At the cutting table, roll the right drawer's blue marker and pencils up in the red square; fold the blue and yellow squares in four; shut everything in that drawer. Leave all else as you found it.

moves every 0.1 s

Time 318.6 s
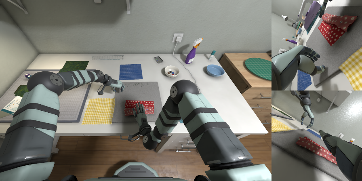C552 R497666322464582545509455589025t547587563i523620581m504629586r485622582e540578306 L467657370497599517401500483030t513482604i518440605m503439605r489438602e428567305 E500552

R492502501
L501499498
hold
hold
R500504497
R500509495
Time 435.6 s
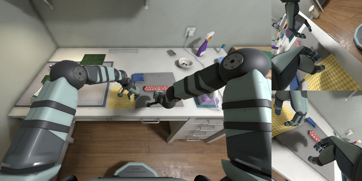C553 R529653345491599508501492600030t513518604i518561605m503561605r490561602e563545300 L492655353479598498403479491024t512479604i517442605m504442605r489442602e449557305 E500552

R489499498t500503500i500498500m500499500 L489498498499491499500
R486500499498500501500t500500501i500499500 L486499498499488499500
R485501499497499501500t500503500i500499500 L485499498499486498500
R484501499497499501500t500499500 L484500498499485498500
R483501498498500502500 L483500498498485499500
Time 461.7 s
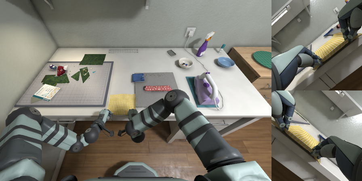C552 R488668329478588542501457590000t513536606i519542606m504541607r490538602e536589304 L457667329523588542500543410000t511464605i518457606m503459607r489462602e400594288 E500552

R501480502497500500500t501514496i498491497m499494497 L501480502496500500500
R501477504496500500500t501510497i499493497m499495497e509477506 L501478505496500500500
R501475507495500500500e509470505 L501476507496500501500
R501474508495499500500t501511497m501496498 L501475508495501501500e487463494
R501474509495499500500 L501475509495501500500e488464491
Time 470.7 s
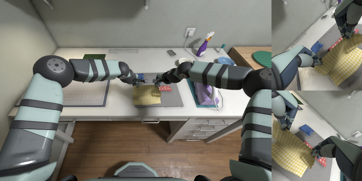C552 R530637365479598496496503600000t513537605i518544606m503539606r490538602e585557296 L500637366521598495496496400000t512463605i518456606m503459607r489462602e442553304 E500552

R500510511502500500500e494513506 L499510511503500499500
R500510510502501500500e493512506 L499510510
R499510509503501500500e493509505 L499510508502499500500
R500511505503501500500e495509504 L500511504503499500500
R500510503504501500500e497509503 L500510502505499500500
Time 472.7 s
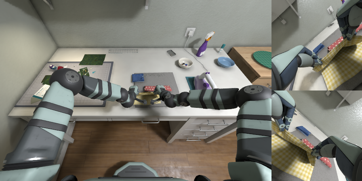C552 R530655361478592532500468595000t513536605i518543606m503539606r490538602e590573295 L500655361523592531499532405000t512463605i518456606m503459607r489462602e443566307 E500552

R499508488506500500500 L499508488506499500500
R499508489506500500500 L499508489505499499500
R499507491505500501500 L499507490505500499500
R500506493504500501500e499512501 L499506492504500499500
R500505494503500500500 L499504494503500500500
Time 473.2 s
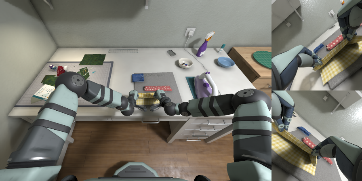C552 R530658357477589540501460591000t513536606i518543606m503539606r490538602e590577295 L500658357523589539500540408000t512464605i518456606m503459607r489462602e445570307 E500552

hold
L499500498
R499499499
hold
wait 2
R499499499 L498499500
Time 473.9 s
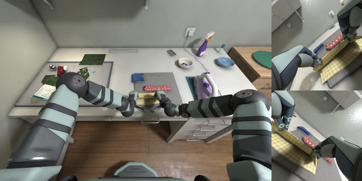C552 R530659356478589540501459591000t513536606i518543606m503539606r490538602e590578295 L500659357523589540500541409000t512464605i518456606m503459607r489462602e445570307 E500552

R498499499
hold
L498499499
hold
hold
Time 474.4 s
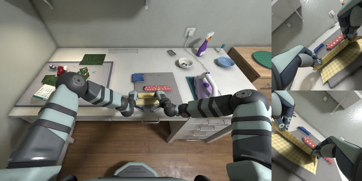C552 R530659356477589540501459591000t513536606i518543606m503539606r490538602e590578295 L499659357523589540500541409000t512464605i518456606m503459607r489462602e445570307 E500552

hold
R499503496502500500500 L499503496501500500500
R499506493 L499506493502500500500
R500508492502500500500 L500508491502500499500
R500508493503500500500 L500508492502500499500
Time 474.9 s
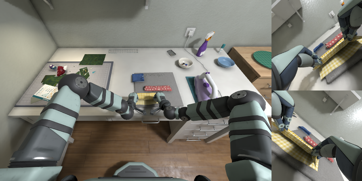C552 R530662354477588543501457590000t513536606i518543606m503539606r490538602e589580296 L499661355523588542501543410000t512464605i518456606m503459607r489462602e446572307 E500552

R499509493 L500509492502500500500
R499509494 L499509494
R499508494 L499509494
R499508495 L499508494
R500505497
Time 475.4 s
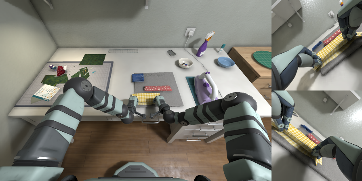C552 R529666352477587544501455590000t513536606i518543606m503539606r490538602e586584296 L499666352523587543500544410000t512464605i518456606m503459607r489462602e449576307 E500552

R500501498 L500501498
hold
hold
R499499498 L499499498
Rt501510497i499492497m501497498 L499498498t502484495i499512496m501506497r500499500
R499498497t500504498i500496498m501501499r500503500 L499497498t502493498i500506498m501501498r500496500
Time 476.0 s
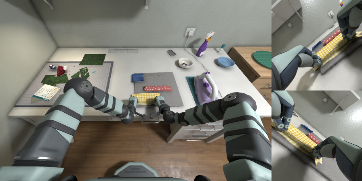C552 R529666352477587544501455590000t513536606i518543606m503539606r490538602e586585297 L499666352523587543500544410000t512464605i518456606m503459607r489462602e449576307 E500552

R499497497t500503499i500496499r500502500 L499497497t501496499i500504499r500497500
R500497497t500498499i499500499m500504499r500506500 L499497497t500503500i500497501m500497499r500495500
R500497496t500501499i499497499m500501499r500502500 L500497497t500499499i499503499m500500499r500499500
R499497496t500498498i499501499m500504499r500505500 L500498496t501502498i499501499m500497499r500497500
R499497496t501500498i499500499m500502499r500502500 L499498495t501499498i499503499m500499499r500499500
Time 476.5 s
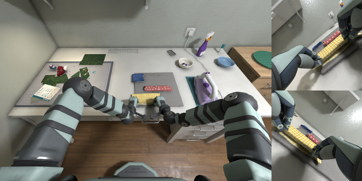C552 R530666350477587544501456590000t512534605i518544606m503543605r490542602e586584296 L500665351523587543500544410000t512465605i518456606m503457606r489458602e448576307 E500552

R499498496t501497498i499504499m500506500r500505500 L499498495t501502497i499498498m500495499r500496500
R499498495m500502500r500503500 L499497496m500498500
R499497495t501494500i500507500m500505501r500506500 L499497495t501505498i500494497m500495500r500494500
R499496495t500495501i500505500 L499496495t500505500i500494499
R499495496497500500500t500493501i501506500m500506500r500507500 L499495497497500500500t500507502i500493501m500494501r500493500
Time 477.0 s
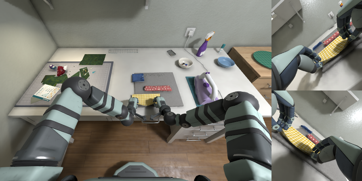C552 R529664348477587544501455590008t513529603i517550605m503549605r490549602e587583296 L499664348523587543500544410005t513470602i517452603m503452605r489452602e447575307 E500552

R500494498494499500500t500492501i501508501m500508500r500509500 L499494499494500500500t500508502i500492502m500492500r500492500
R500493501491499499500t500490501i500510501m500510500r500509500 L499492501491500501500t500510502i500490502m500490501r500491500
R500493502490500499500t500491500i500509500m500510500r500509500 L499492502490501501500t500510501i500490501m500489500r500490500
R500494502493500499500t500494500i500506500r500506500 L499495502
Rm500503500 L500498500498500500500r500495500
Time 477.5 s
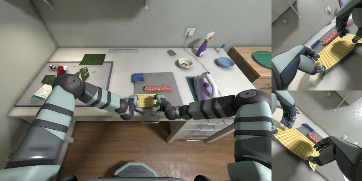C552 R530662349478592531500468595031t513518604i518562605m503562605r490562602e592577294 L499661349523592531499532405031t513482605i517439605m503439605r489439602e442572307 E500552

hold
hold
R500499500498500500500 L499499500498500500500
R500500501496501500500 L500500501496500500500
R500500502494501500500e502499499 L501499503494499500500r500501500
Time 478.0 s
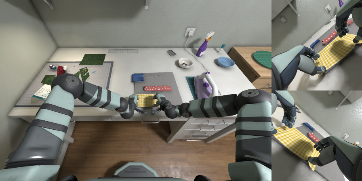C552 R530662349478593528500471596033t513516604i518563605m503563605r490563602e592576294 L499661349522593528500529404033t513484605i517438605m503437605r489437602e441572307 E500552

R500500502492501500500i500499500m500499500r500499500 L501500504492499500500t500499500m500501500
R501500503490501499500 L501500505490499500500
R500500504489501499500t500501500i499500500m501500500 L501499505489499501500i500501500
R500500504488501500500i500499500m500499500 L501499505489500501500
R500500505489500500500 L500500505489500500500r500501500e499501500
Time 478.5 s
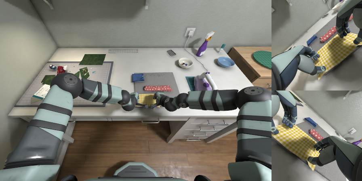C552 R530662351479597511501489599032t513517604i517562605m504562605r490562602e591574295 L500662352521597511501511401032t513483605i517438605m503438605r489438602e441571307 E500552

R501500505489499499500t500504500i500498500 L499500505489501500500e499501500
R500500505489498499500t499500500i501500500r500499500 L499500506489502500500m500501500e499503500
R499500506489498500500i500499500 L500500506489503500500e503502501
R500501505489498500500t500499500i500501500 L499501505489503500500
R500502504490498500500i499500500 L499502504490502500500
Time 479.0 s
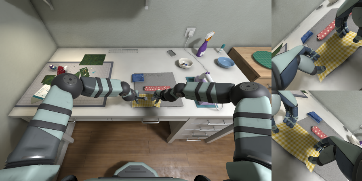C552 R531664353479597490498509600030t512518604i518561605m503561605r490561602e586572298 L500663355521597490498490401031t513483605i517439605m503439605r489439602e441571307 E500552

R500503503491498500500 L499504502491502500500t500499500i500501500
R499505501494499500500 L499506500494501500500
R499508499 L499508499
R499506498i501500500
hold
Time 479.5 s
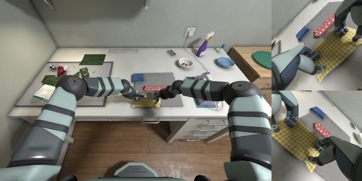C552 R530667354479596481496518598030t513518604i517561605m503561605r490561602e582573299 L500666355520596481496481402030t513482605i517440605m503439605r489439602e443574307 E500552

hold
L499500499
hold
hold
R499500499 L500500498
hold
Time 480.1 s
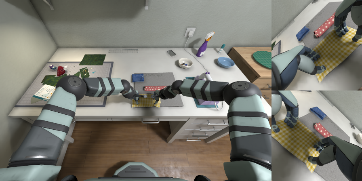C552 R530667354480596481496518598030t513518604i518561605m503561605r490561602e582573299 L500666355520596481496481402030t513482605i517440605m503439605r489439602e443574307 E500552

L500501498
Rm500500501
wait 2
R500500499r500501500
R500500500 L500500500
R500500501 L500500501
R500500503 L500500502r501500500
R500500505 L500500503
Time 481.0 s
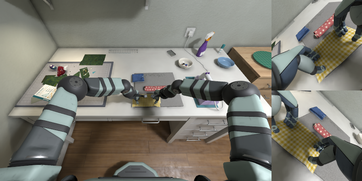C552 R531667356479596481496518598029t513518604i518561605m503559605r490561602e582574300 L501667356520596481496481402029t513482605i517440605m503440605r490439602e444574307 E500552

R500501506m501502500 L500501504
R500501506 L500501504m500498501
R500501506m500503500 L500500505
R500501506m500503501 L500500505r499498501
R500501505m500503501 L500501503m500497501
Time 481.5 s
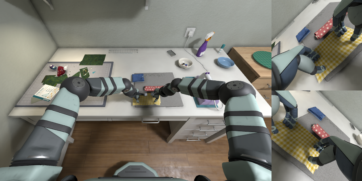C552 R531667359480596482496518598030t513518604i518561605m504559605r490560602e580574301 L501667359520596481496481402029t513482605i517440605m503441605r490440602e446575308 E500552

R500501504m500504501r499502501 L500501502
R500502502 L500501502
R500502501 Lm500496501r500497501
Rm499504501 Lr500496501
Rm499504502r499503501 L499501500
Rr499504501 Lm500496501
hold
Lr499496500
Rm500505501r500504501
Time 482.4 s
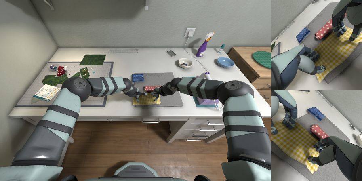C552 R531667361480596482496518598030t513518604i518561605m503560605r489560602e579575302 L501667360520596481496481402030t513482605i517440605m504440605r489439602e447576308 E500552

R501500499 L499498500r499496500
R501497500r500504501 L500496500
R500495500500500500500 L501494500501500499500m500497501r500498501
R500493500501500500500m500502501 L501492501502500499500m500501500r501502500
R500492502503500500500m500498500r500499499 L499491503503500500500m500503500
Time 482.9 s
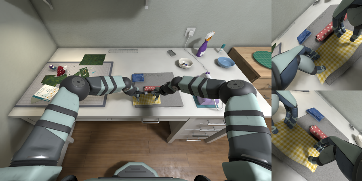C553 R531666360480596482496518598032t513518604i518561605m503564606r489564603e579573300 L502665360521596482496482402031t513482605i517440605m503436606r489436603e446574307 E500552

R499493505504500500500m500497499r500497499 L499493505504500500500m500503499
R499496507504501500500m500497499 L500496508504499500500
R499498509504501500500m500498499 L500498511504499500500r500501500
R499502508503501500500 L500501510503499500500
R499504507503501500500 L499504508503499500500
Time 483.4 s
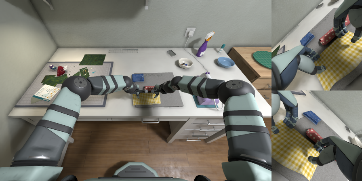C552 R531665366479597489498511599030t513518604i518561605m503561605r489561602e579574301 L502664366521597489498489401030t513482605i517440605m504439605r490439602e448574307 E500552

R499506503 L499506504
R500507500501500500500 L499506500
R500506498 L499506499501500499500
R500505498 L500505499
L499503499
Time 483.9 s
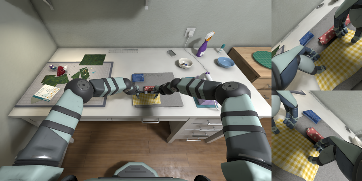C552 R531668367479597491498509600030t513518604i518561605m503560605r489560602e578576301 L502667367522597491498491400030t513482605i517440605m504439605r490439602e449577307 E500552

hold
Rm500500501
hold
Rr500501501
R499502498m500501501 L499501498
hold
L499502498
R499503498 L500502499
